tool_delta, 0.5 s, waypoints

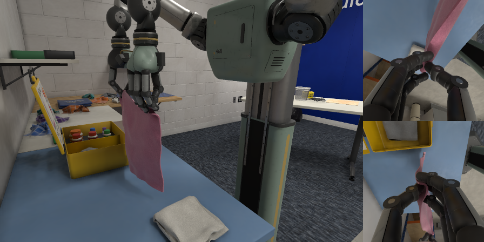R -197 106 711, 1 100 -1, 85 0 52, 0, tips 0 -7 145, 23 -3 143, 0 8 149, -23 -5 144. L -86 110 529, 0 100 -1, 53 1 85, 0, tips 0 11 143, 23 8 143, 0 -7 149, -23 4 143. Base. Camera 412, 0 28 96, 100 -1 0

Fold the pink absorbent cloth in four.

R499502507500500500500t500516492i500500500m500484493r500497499 L498501507500500500499t500489495i500500500m500515493r500500501 B500500500
